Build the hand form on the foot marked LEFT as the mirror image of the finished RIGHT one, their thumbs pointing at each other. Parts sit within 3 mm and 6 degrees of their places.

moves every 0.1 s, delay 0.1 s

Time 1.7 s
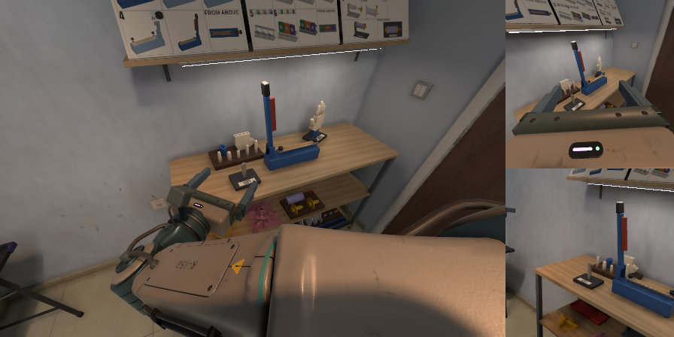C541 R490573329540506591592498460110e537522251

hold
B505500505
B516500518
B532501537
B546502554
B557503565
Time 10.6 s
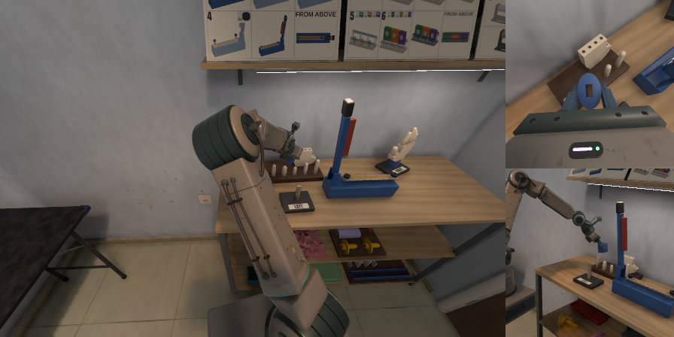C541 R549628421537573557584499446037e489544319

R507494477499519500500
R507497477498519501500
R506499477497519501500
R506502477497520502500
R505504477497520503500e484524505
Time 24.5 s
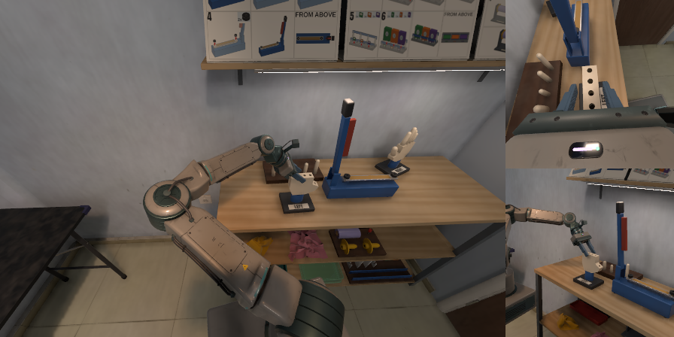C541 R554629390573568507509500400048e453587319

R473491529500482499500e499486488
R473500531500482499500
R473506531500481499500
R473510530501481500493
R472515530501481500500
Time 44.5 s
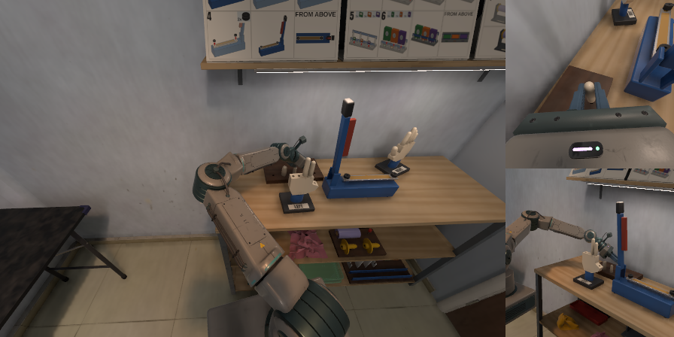C541 R572642430572557539548499412018e472593342

R480461470500509500500e475493475
R478463467500510500500
R478465465500510500500
R477466464500510500500
R476469462499511499500
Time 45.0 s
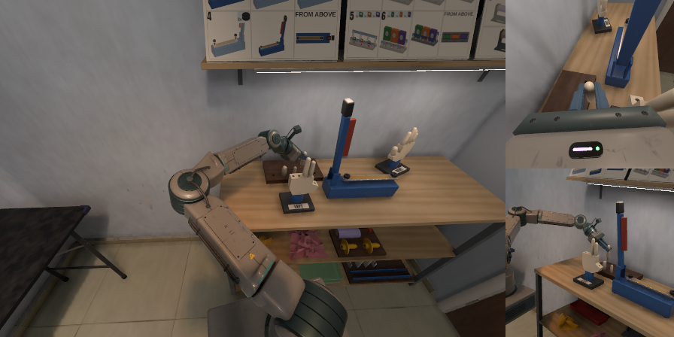C541 R561623414577557528534500406018e460590329

R476471461499512499500
R474474460500512500500
R475477459500512500500
R483483462500511500500
R494489468499510499500
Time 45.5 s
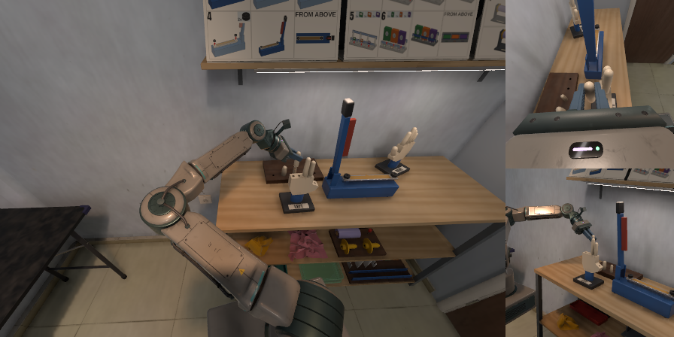C541 R549611396581556514517500401018e451592319

R505496480499507500500
R510501492
R509503499500501500500
hold
R500500500
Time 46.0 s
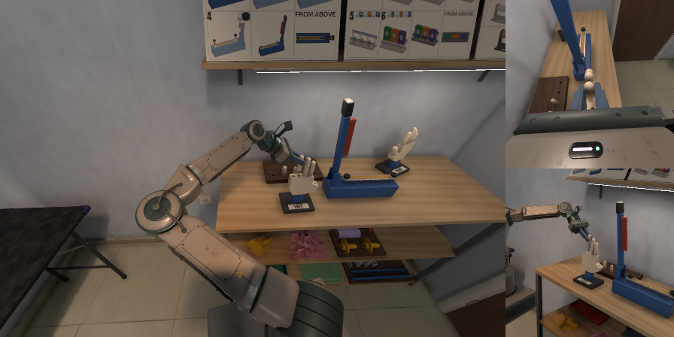C541 R552610389582556507509500400018e450593316

hold
hold
R503503500
R505506500
R504508500
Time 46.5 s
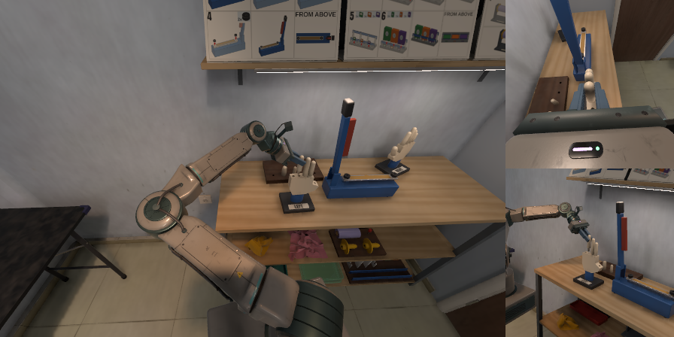C541 R552611389582556508509500400018e450593316

R502508500
R500507500
R500506500
R500504500
hold
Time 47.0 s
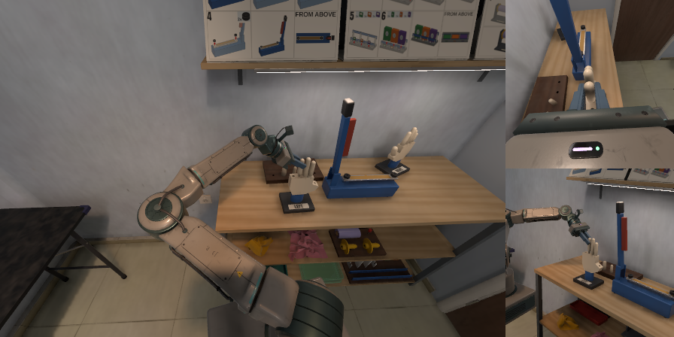C541 R553615389582556507509500400018e449595317

hold
hold
R500503500
R500507500
R500509500
R500508500
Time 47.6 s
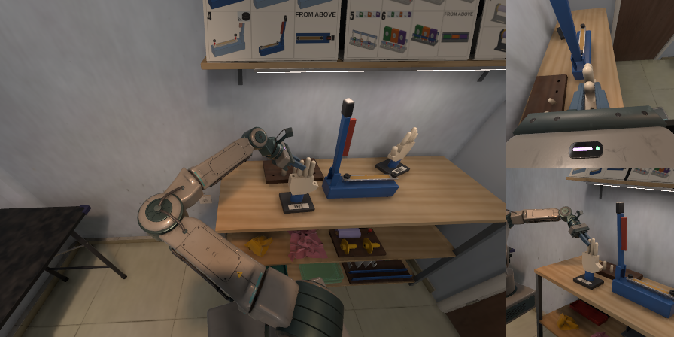C541 R553617389582556508509500400018e449596317

R500505500
R500502500500500500510
hold
hold
hold
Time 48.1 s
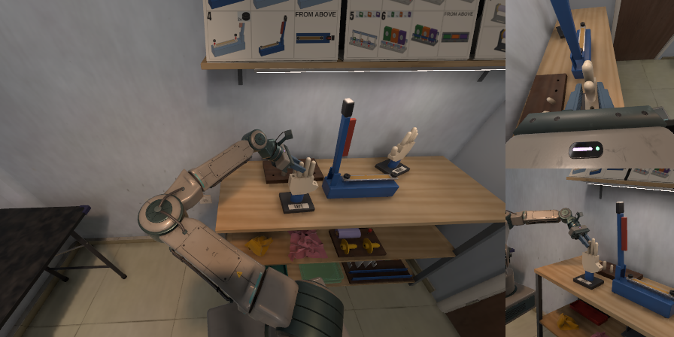C541 R553618389582556508509500400028e449597317

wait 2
R495497499
R489494500
R481492506500500501500e498496495
R478495515
R485508528499501503500
R496523538499501503500
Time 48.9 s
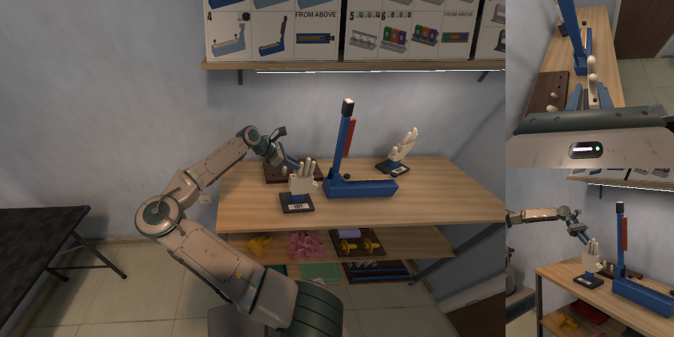C541 R546616391582557508509500400028e448596316

R504531544499500504500
R506533545500500504511
R506532544500500505500
R506533544500500505500
R507535542500500504500
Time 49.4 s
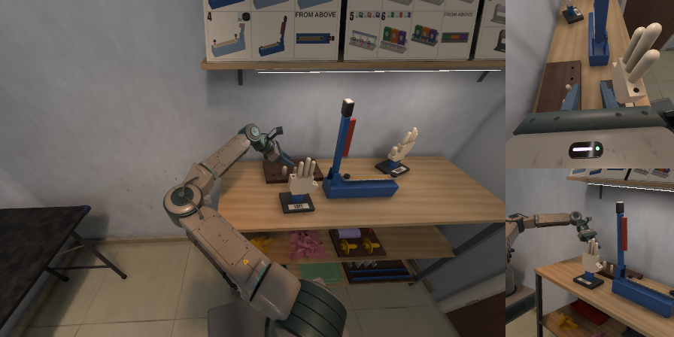C541 R547631415578563506508499400039e462603335

R508537538500499503500
R510539530500499503500
R510537521
R509529511
R506520505
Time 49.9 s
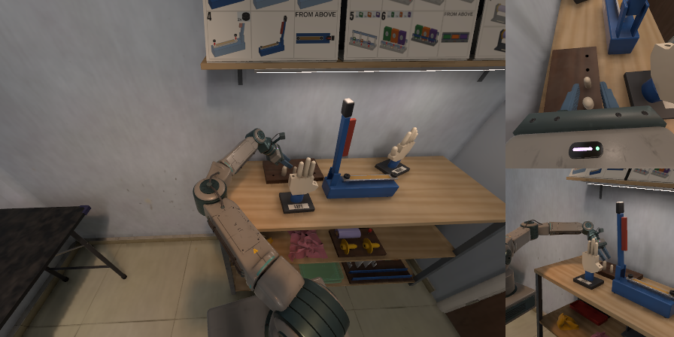C541 R551650430575566505508499400039e472612346

R503509501
hold
hold
R505504500500500501500
R510508500
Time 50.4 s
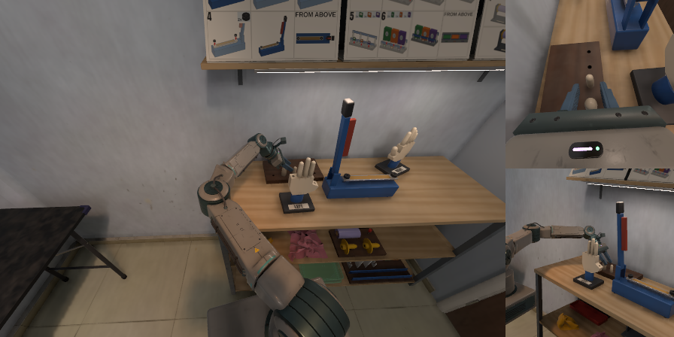C541 R553653431575566506509500400039e473613347

R515513501
R516516502
R515514501
R511509501
hold
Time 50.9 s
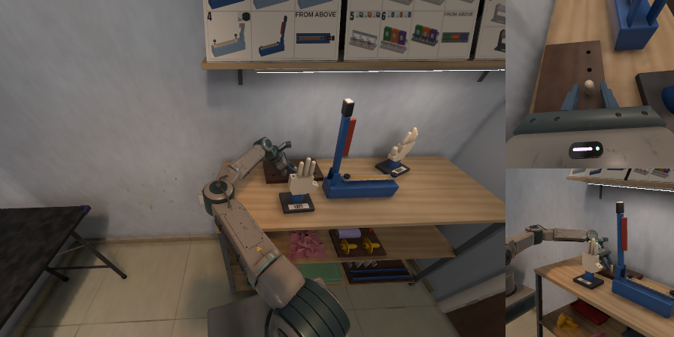C541 R559660431574567506508499400039e476616349

hold
hold
R500500500501500500461
hold
R500500500500500500500
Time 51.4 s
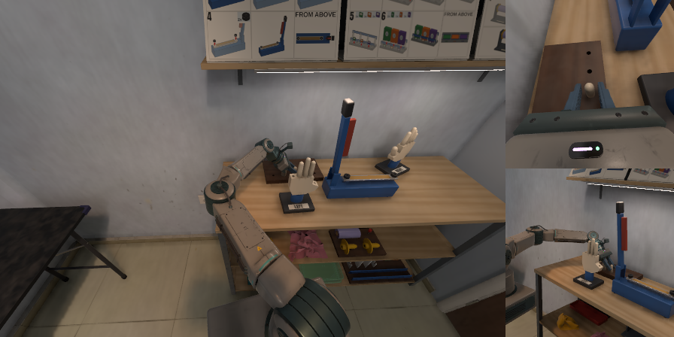C541 R560660431574567507509500400018e477616349

hold
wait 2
R501493500
R500484499
R498471495
R494462489
